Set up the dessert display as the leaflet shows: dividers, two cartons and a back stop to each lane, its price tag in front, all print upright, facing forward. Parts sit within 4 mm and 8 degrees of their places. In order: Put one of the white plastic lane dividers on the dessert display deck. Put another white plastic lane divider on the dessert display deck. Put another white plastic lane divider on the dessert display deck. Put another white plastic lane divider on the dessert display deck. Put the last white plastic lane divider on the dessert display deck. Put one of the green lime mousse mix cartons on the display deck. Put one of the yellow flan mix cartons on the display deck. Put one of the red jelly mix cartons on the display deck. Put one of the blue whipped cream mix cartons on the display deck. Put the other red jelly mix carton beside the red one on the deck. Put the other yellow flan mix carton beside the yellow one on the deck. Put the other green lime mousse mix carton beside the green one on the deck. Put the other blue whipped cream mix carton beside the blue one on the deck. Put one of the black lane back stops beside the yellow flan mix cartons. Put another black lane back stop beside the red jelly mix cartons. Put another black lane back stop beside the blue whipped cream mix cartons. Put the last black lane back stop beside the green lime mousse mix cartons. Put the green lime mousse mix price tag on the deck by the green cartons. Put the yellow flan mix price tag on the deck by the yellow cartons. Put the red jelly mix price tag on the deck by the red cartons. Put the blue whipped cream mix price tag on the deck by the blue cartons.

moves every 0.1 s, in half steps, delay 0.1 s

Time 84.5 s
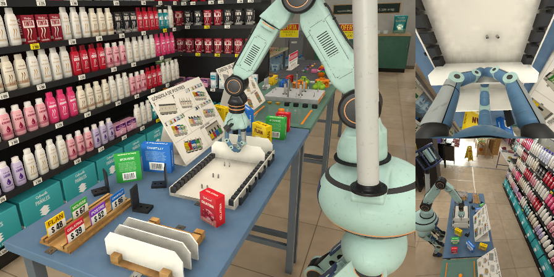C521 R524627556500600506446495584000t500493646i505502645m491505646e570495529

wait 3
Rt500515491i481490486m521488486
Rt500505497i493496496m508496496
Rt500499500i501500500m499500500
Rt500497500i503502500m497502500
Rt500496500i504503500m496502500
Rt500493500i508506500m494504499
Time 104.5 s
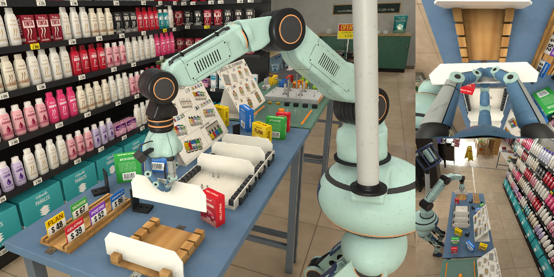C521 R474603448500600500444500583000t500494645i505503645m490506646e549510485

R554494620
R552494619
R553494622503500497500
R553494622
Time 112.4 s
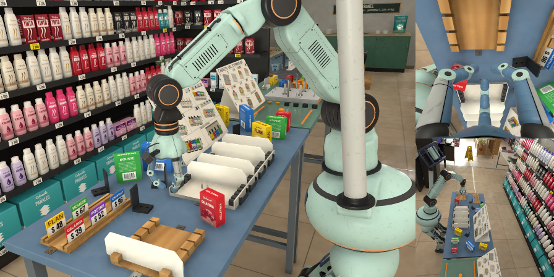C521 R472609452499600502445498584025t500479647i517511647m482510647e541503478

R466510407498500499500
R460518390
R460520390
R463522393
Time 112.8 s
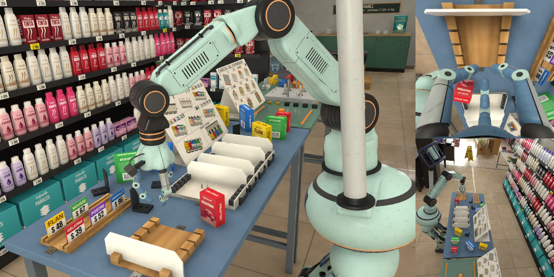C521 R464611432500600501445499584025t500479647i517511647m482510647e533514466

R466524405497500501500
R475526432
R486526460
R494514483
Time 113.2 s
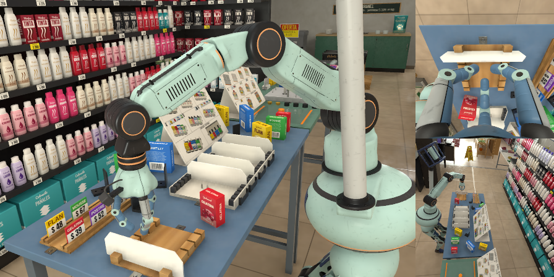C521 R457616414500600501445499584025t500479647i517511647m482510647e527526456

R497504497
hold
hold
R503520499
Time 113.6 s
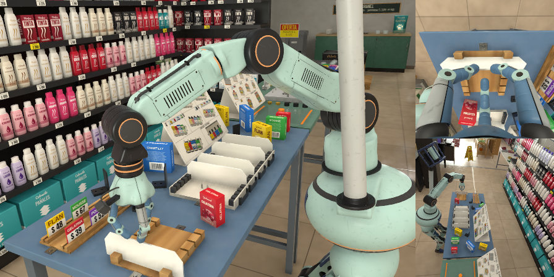C521 R457617413500600500445500583025t500479647i517511647m482510647e527527456

R505540498498498499500
R503550499
R500546500t500505500i495497500m504498500
R500526500
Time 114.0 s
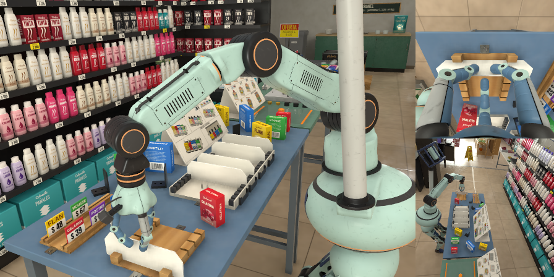C521 R457625413500600500444500583025t500480647i517510647m482510647e525530455

Rt500505500i495497500m504497500
R500500500t500505500i495497500m504497500
Rt500505500i495497500m504497500
Rt500505500i495497500m505498500
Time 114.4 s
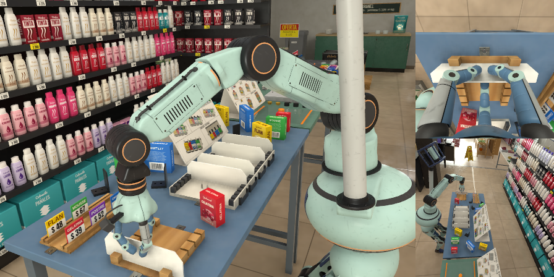C521 R457628413500600500444500583014t500486647i512507647m486508647e525530455

Rt500505500i495496499m505498500
Rt500505500i496498499m501500500
Rt500506499i499500499
Rt500505497i493497496m508495496
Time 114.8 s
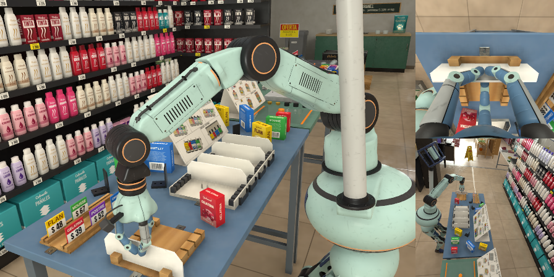C521 R457628413500600500444500583004t500491647i508504647m489507648e525530455

Rt500511493i484491489m518489489
Rt500518488i475486481m527484481
R500496500t500520487i474485480m528484479
R500478500i475486480
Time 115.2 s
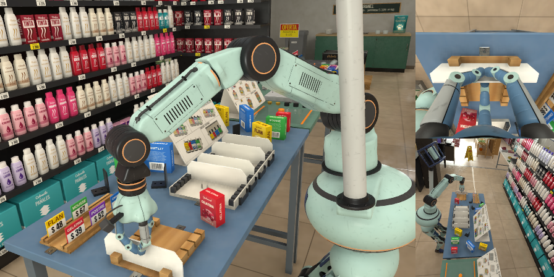C521 R457628413500600500444500583000t500493646i505503646m490506647e525530455

R500452500
R503424503
R508404514
R523414552503500499500
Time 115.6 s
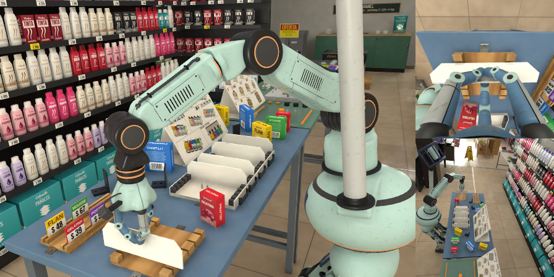C521 R458618413500600499444500583000t500493646i505502646m491505647e527526456

R538436588
R547462609
R551482617
R552490619503500497500
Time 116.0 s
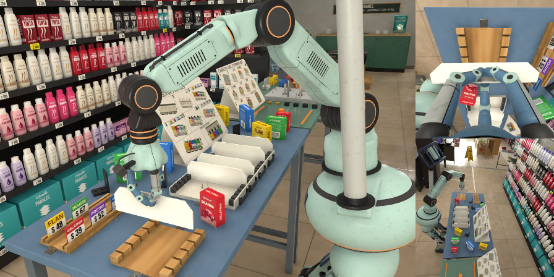C521 R466603432500600500444500583000t500493646i505502646m491505647e539506471

R552492619
R553494622
R552494619503502499500
R552496619503502497500
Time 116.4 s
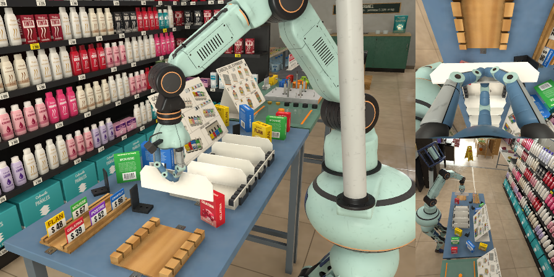C521 R478602458500600501444499583000t500493646i505502646m491505647e550495484

R551502617503500497500
R546514606
R541526591
R529550563
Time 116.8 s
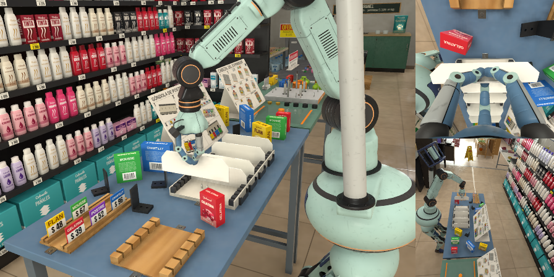C521 R489604482501600502445499583000t500493646i505502646m491505647e558491493

R515568534503500499500
R506568513
R501554503
R500530500
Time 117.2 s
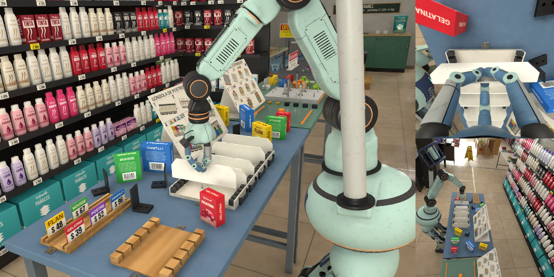C521 R492617488502600503445499583000t500493646i505502646m491505647e552494494

hold
hold
hold
R498506499500502496500
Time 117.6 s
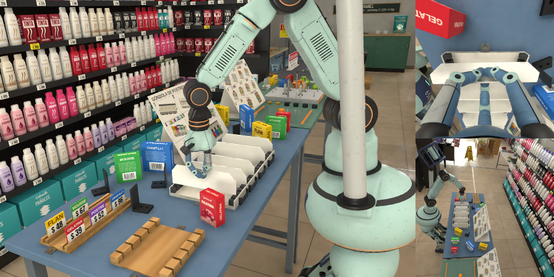C521 R492619488501600503445498583000t500493646i505502646m491505647e551495494

R498510499498504493500
R497512501
R497512501
R497510501
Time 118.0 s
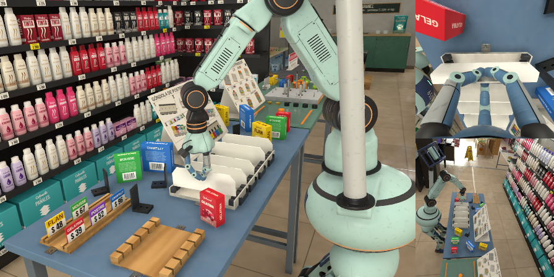C521 R492621488505600502446501584000t500493646i505502646m491505647e549496494

R495506502
R496508500
R501514498501500503500
R505518498502500505500
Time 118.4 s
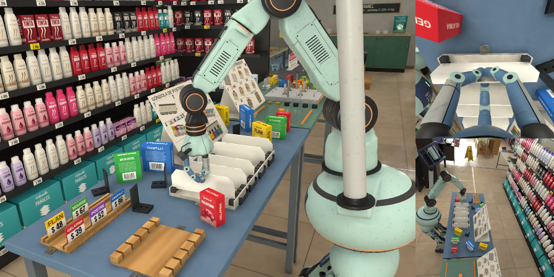C521 R491624488504600503446500584000t500493646i505502646m491505647e547498494

R505520498502500505500
R503512499
hold
hold
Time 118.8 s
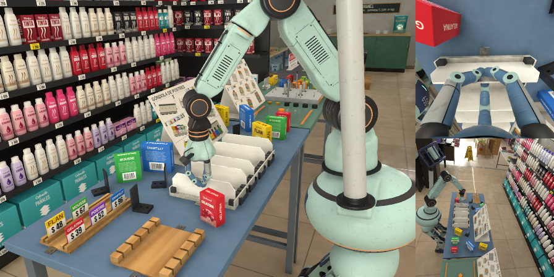C521 R492627488502600504446498584000t500493646i505502646m491505647e546498493

hold
hold
R499502502
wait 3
Rt500515491i481490486m521488486
Rt500505497i493496496m508496496
Rt500499500i501500500m499500500
Rt500497500i503502500m497502500
Rt500496500i504503500m496502500
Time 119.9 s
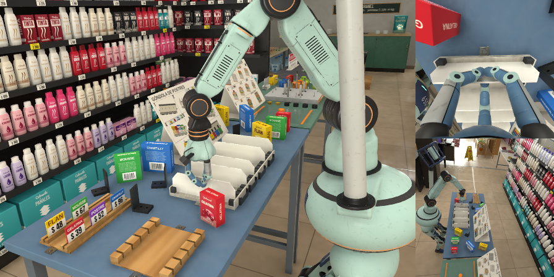C521 R492627488502600504446498584002t500492646i506502646m489506647e546498494

Rt500492500i508505500m493504499
Rt500492500m495503499
Ri505504501m498501500
hold
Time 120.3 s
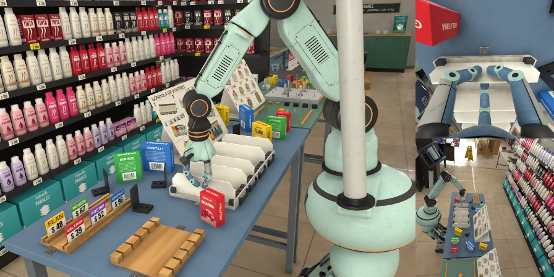C521 R492627489502600504446498584018t500483646i514507646m483509646e546498494

hold
R500496500m501500500
R500478500
R497458501t500494501i506503500m495503500
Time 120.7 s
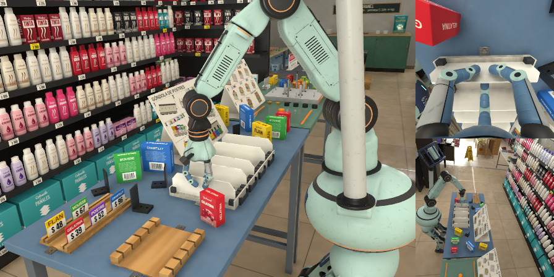C521 R492626489502600504446498584020t500482646i515509647m484509647e547497494

R488446508499496502500t500482501i516509500m485509500
R469448518499488502500t500479500i519511500m481511500
R435460539498478506500
R405476557497470507500
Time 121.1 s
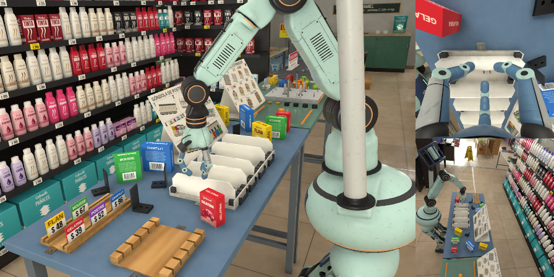C521 R487615491500600503441497581055t500464647i530517647m470518647e550495496

R390484566496464509500
R388486566498462510500t500499500
R390488566500462511500
R390488566499464513500
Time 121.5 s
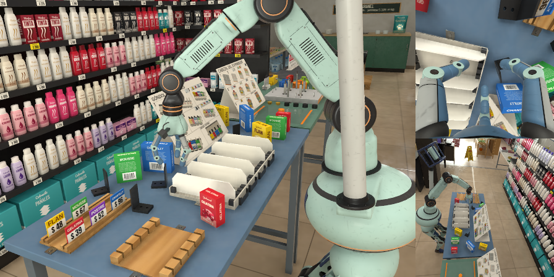C521 R463611505493600499422495562065t500460646i535520647m464521647e539504501

R390488566499464513500
R390488566501464513500
R396490562501466513500
R408496554502470512500
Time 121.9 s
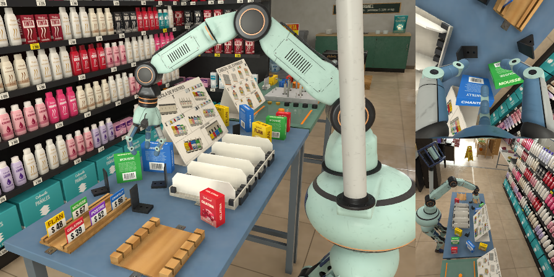C521 R440608520485599496409488539065t500460646i535520647m464521647e527518508

R431506539503478510500
R456514524502486507500
R481510510500494504500
R495504502
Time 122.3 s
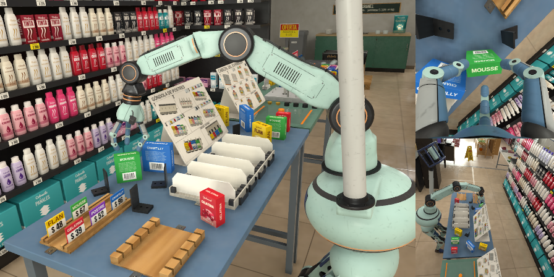C521 R427609528481598494405483525065t500460646i535520647m464521647e521528512

hold
hold
hold
hold
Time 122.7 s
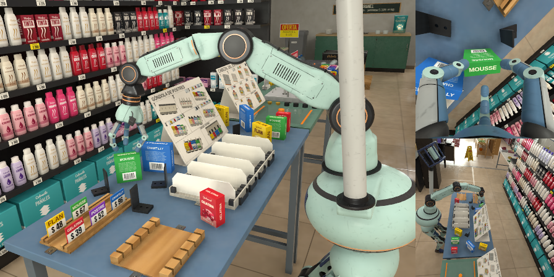C521 R427610528480598494405482525065t500460646i535520647m464521647e521528512

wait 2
R498516493500502500500
R497532490
R498544493500502500500
R501546498
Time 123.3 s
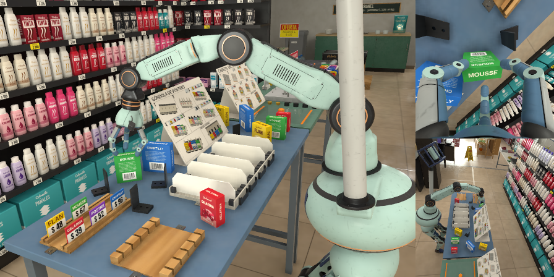C521 R426615526480598495405482526065t500460646i535520647m464521647e520530511

R502546501
R499540502t500506500i495497500m506497500
R500524500t500512500i489494500m511494500
R500508500t500512500i489494500m511494500
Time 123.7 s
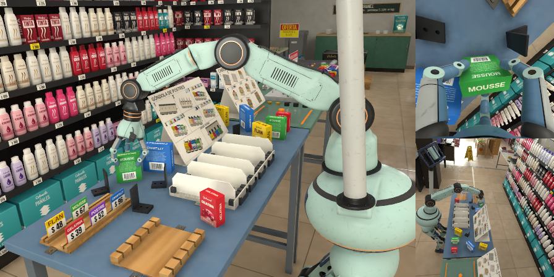C521 R427624526480598495405482527055t500465647i531518647m469518647e518533512

Rt500512500i489494500m504497500
Rt500500499i498499499m504498498
Rt500501498i496499497m510494496
R500496500t500502497i495499496m514492494
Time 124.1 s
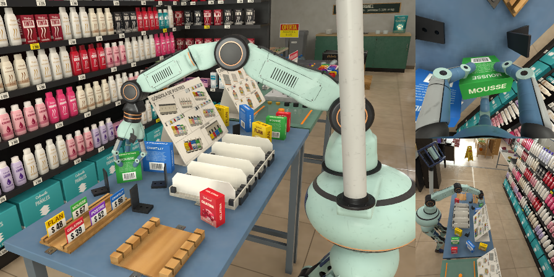C521 R427624526480598495405482527045t500471646i525513646m471517647e518533512

R500476500i494500498m512493496
R500450500t500507499i492500499m513492496
R500418500t500506499m512493497
R502392501
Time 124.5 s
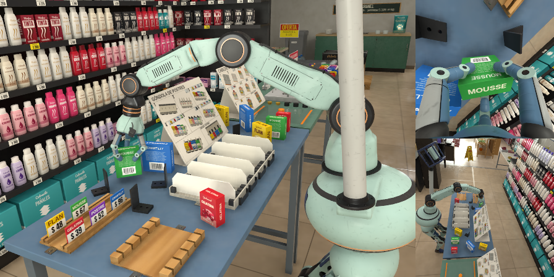C521 R426614526480598495405482527043t500472646i524512646m472516647e520529511

R509378504501506498500i492501498m512492496
R523380507499514497500
R556406516498532495500
R587434525495548490500
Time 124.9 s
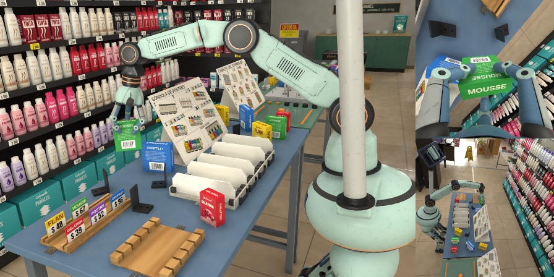C521 R433590528481598496409484538042t500473646i523513646m471516647e528517510

R608466532495560490500
R615494535495564490500
R619508536498566488500
R620514534500568489500
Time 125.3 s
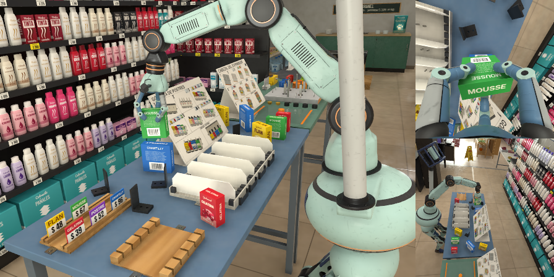C521 R457586535487599501435491576042t500473646i523513646m471516647e545501510

R618516533500568489500t500504499i493502498
R619516536501568492500
R617516535503566493500
R620514534503568493500t500505498i493496497
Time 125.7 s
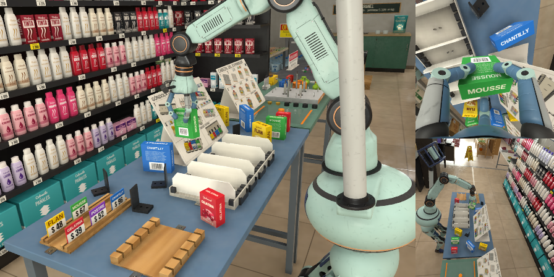C521 R483590542494600506480493598042t500473646i523513646m471516647e560492509

R618514533505566493500
R617516535507566494500
R617516535507566494500i493500499m513493496
R617514535508566497500
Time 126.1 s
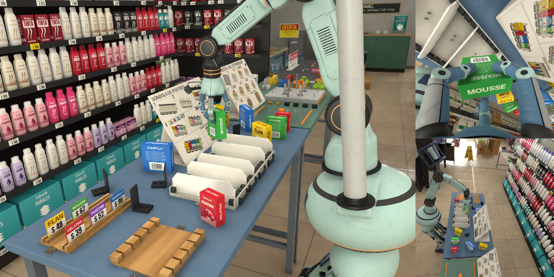C521 R509593550502599510529490595041t500473645i523510645m471516647e572487506

R617514535510568497500
R618516533512566498500
R608516532512560498500t500504499i493502498m512492496
R594516528512554498500
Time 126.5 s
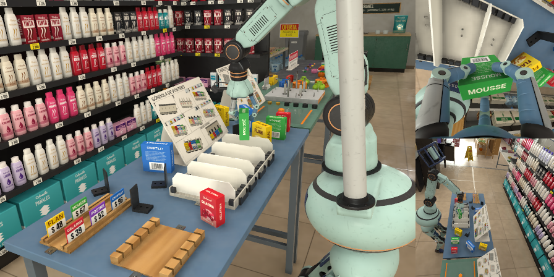C521 R534597556508599515570484570041t500473645i523510646m471516647e582484502

R565520519509538499500
R536522512505522498500
R515514506
R504506501501502498500
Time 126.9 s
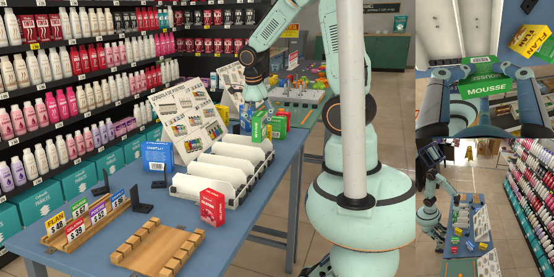C521 R544601559512598517582481554041t500473645i522511645m471516647e583483502

hold
hold
R498510506i493503498m512491496
R497526512502498501500
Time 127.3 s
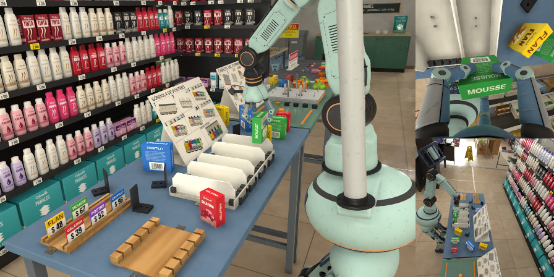C521 R544601559512598517582480554041t500473645i522511645m471516647e583483502

R498542510
R499554504i495498498m514494495
R500554500
R501552498
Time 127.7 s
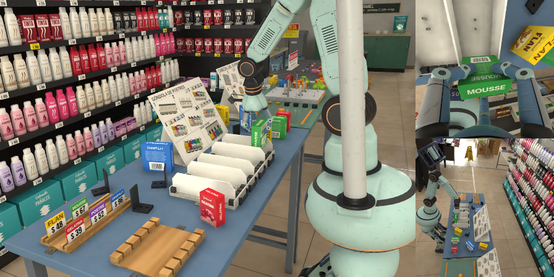C521 R544612561512598518582480554040t500473645i522510645m471516647e576486509

R503544497
R503534497
R503520497
Ri493501498m511492496
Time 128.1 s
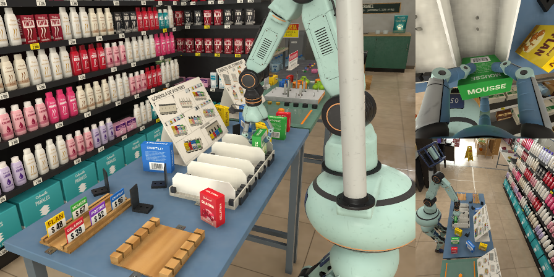C521 R544620561512598518582480554040t500473645i523509645m471516647e572488513

R500500500
hold
hold
R499504502499504502500
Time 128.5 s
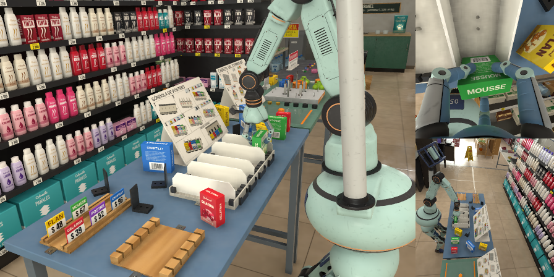C521 R544620561512598518582480554040t500473645i522510645m471516647e572488513

R499508502499506504500t500503499i495501499m509494497
R499506502t500501500i498500500m503498500
Rt500499500i501501500m499501500
Rt500497500i503502500m498501500
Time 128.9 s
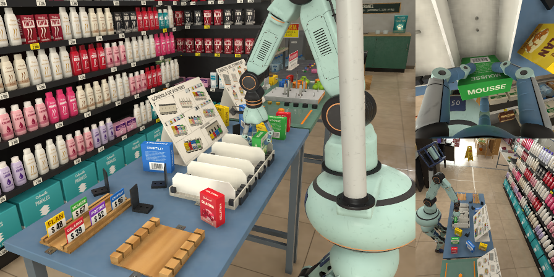C521 R544621561511598517583482552042t500473646i523510645m469517648e571489514

Rt500495500i505503500m496502499
Rt500492501i508506501m496502499
Rt500493501i506506501m498502499
Ri504505501m502500500
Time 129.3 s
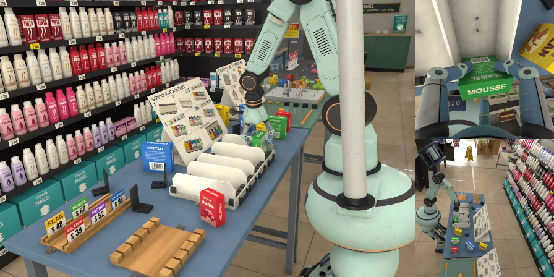C521 R544621561511598517583482552056t500465646i529515646m466519647e571489514

R500496500
R500478500
R500456500
R502438501
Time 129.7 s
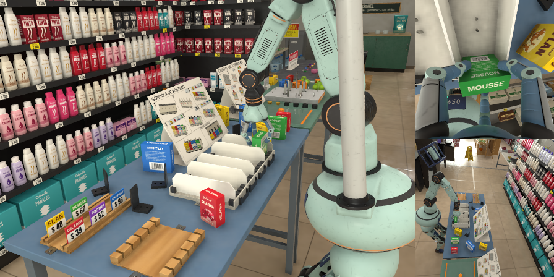C521 R544617561511598517583482552057t500463647i531518646m468518647e574487511

R499434502498496499500t500496500i504503500m497502500
R487452516495474496500
R477476532495448491500m497502500
R472492538495436491500
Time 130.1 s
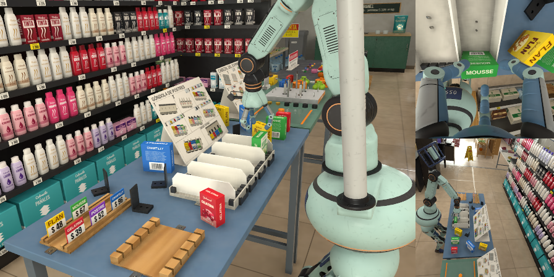C521 R542606563510598517575482563063t500460647i534520646m466520647e579485507

R471496540494434493500
R473498541494432493500
R474498539495432491500
R472498538497434492500
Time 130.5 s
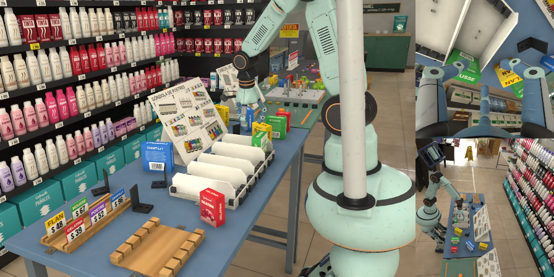C521 R536606573507598516528482594065t500460647i535520646m465520647e574488513

R471500540497432492500
R472500538497432492500
R472500538497432492500
R472498538498432493500
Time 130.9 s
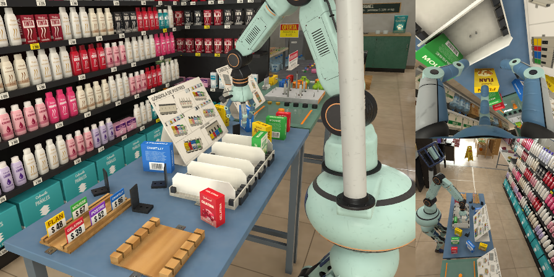C521 R530605581504599516477485596065t500460647i535520646m465520647e570490519

R472500538498432493500
R472500538498434493500
R472500538498432493500
R472500538498434493500
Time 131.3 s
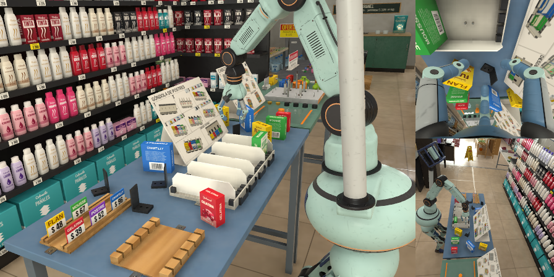C521 R523605590501599516433489573065t500460647i535520646m465520647e567494524

R474500539500436494500
R479500531502448494500
R486500520501462496500
R491498512501478498500
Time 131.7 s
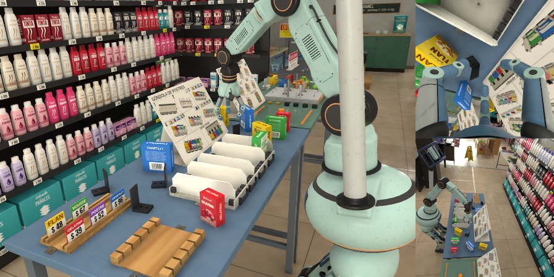C521 R519605597499599516409492542065t500460647i535520646m465520647e564497528

hold
hold
hold
B500498500
B500495500
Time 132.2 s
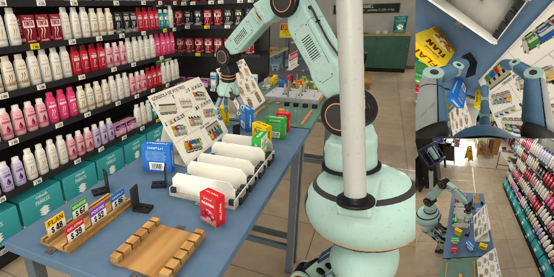C521 R518605597499599516408493539065t500460647i535520646m465520647e564497529

B501490500
B502484500
B503479500
B503475500
